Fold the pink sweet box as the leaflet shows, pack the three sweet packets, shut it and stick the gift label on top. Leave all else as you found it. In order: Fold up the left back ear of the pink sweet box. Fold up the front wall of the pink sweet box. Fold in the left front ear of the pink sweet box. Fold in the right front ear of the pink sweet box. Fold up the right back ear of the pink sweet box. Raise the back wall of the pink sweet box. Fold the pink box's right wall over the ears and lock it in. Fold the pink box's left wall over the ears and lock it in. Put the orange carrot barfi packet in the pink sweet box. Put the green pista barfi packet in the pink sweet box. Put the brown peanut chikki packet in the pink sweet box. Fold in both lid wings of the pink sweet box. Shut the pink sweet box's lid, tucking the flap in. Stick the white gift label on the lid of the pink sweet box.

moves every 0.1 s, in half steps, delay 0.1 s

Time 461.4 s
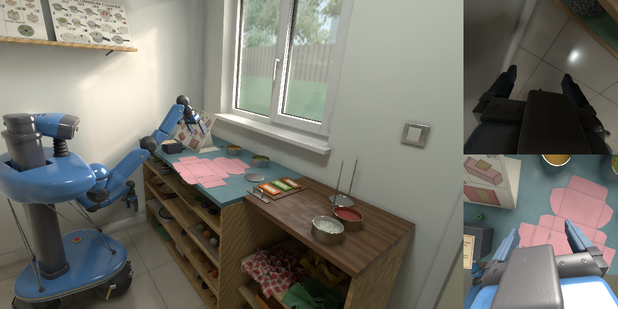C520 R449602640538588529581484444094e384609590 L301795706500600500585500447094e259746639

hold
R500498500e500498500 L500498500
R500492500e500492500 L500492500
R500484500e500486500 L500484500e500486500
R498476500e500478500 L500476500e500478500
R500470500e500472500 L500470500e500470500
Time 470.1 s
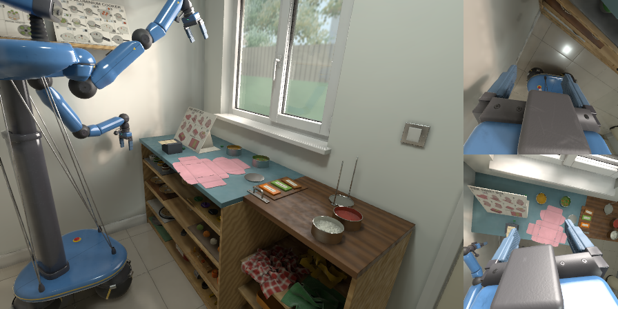C520 R449465640538588529581484444094e384472590 L301658706500600500585500447094e259609639

R505510515502500498500 L513488495500500498487
R511524534505500497500 L529474490500500498472
R518540558507498496500 L539468490500500498500
R523550573507498494496 L543468491499500496460
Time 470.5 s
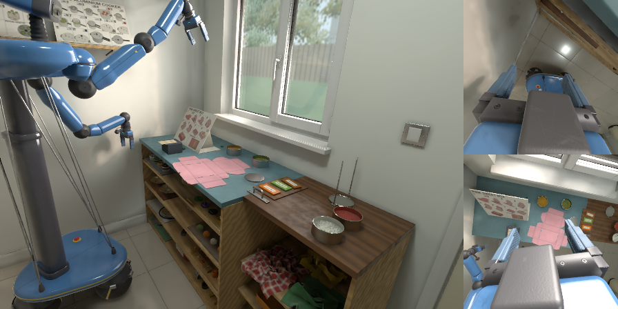C520 R451470647540586532581484444094e386478594 L306653705501600500585499447092e261608640

R520560580509500494500 L541468490497500496460
R512568577507498496495 L539466490497500496473
R503574573506498499500 L541466490499500496500
R498576570506500499497 L540466488499500496500
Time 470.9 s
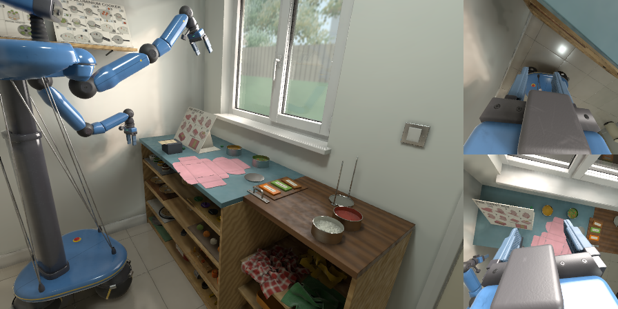C520 R455483663541583537581484444089e388488601 L315647703504600499585496447050e265606641

R493580565506500501500 L538468488499500496500
R486584560 L533472491
R479586555501498504500 L519484494500500498500
R473588550501498506497 L506494499
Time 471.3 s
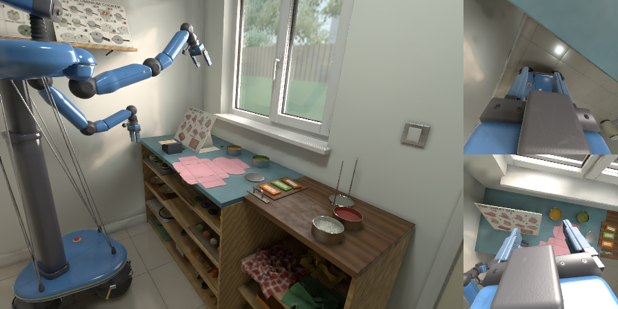C520 R452502677541582539582487444087e388505609 L323640701506600499585494447050e269604642

R466588546501500506500
R461590540499500506500
R456590533497500507500
R451588528497500507497
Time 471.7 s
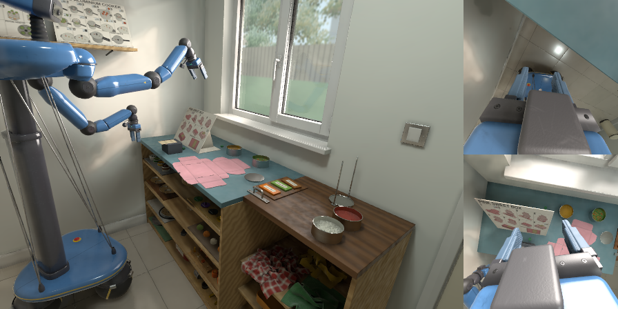C520 R445522687537584539582491444084e385522616 L323640701506600498585494447050e269603643

R448588525497500507500
R445588521497498507500
R440586516497498507500
R437584511497500507496
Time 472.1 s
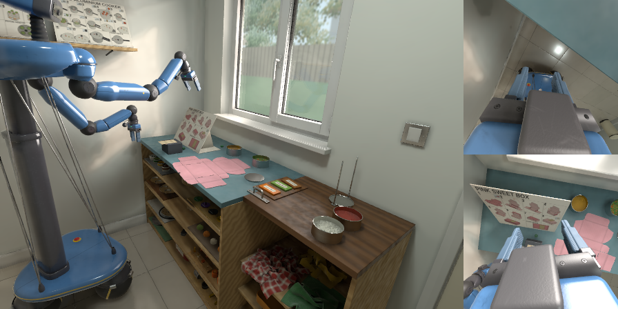C520 R433542692532587538583494445081e380540619 L323640701506600498585494447050e269603643

R436582507497500505500
R433582503497500505500
R429580500497500507500
R428578496497500507497
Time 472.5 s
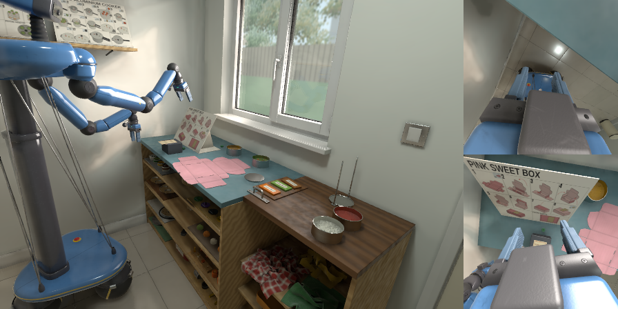C520 R418561694529589536583496445077e371558620 L323640701506600498585494447050e269603643

R429578492497498507500
R428576488497498505500
R427576482497500505500
R427574480497498505500
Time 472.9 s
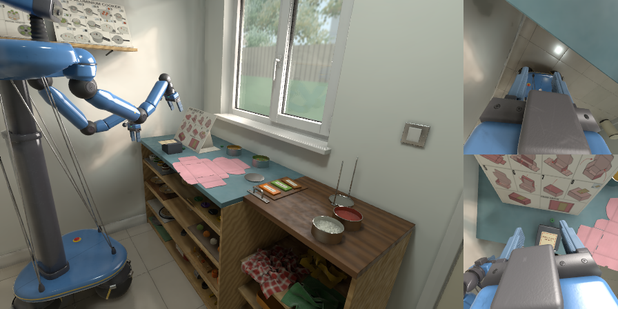C520 R400580691524591535584498445074e359578615 L323640701506600498585494447050e269603643

R428574478497498505500
R429574474497500505500
R430576469497498505500
R432576467497498505500
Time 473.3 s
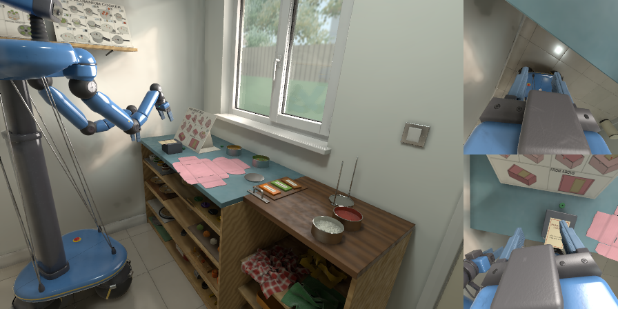C520 R386595686522592533584500446074e352589609 L323640701506600498585494447050e269603643

R438576464497500505500
R441578459495500507500
R442580457493498507500
R446580454491498506500
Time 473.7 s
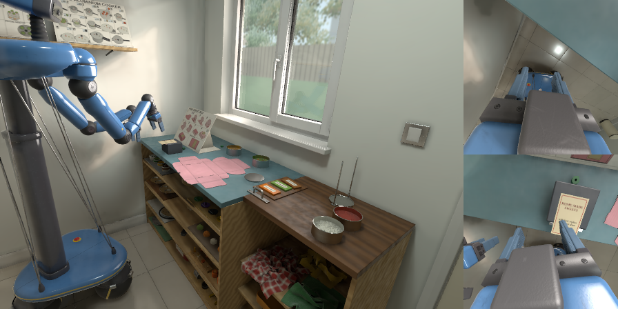C520 R372613678517594531584502447074e343601598 L323640701506600498585494447050e269603643

R449580451491500504500
R453580448491500504500
R457580448489500506500
R465574448489500506500
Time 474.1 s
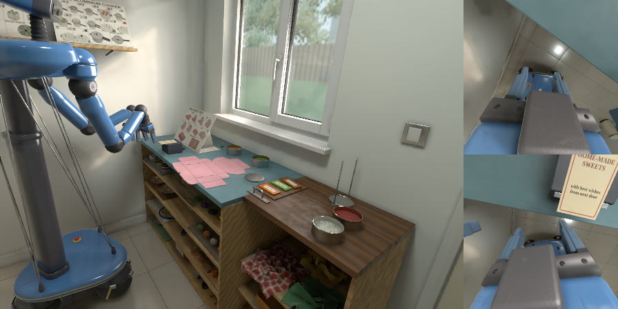C520 R360631667514596524585501447074e337610585 L323640701506600498585494447050e269603643

R473558458491500504500
R482540471493500504500
R491520486
R497506495
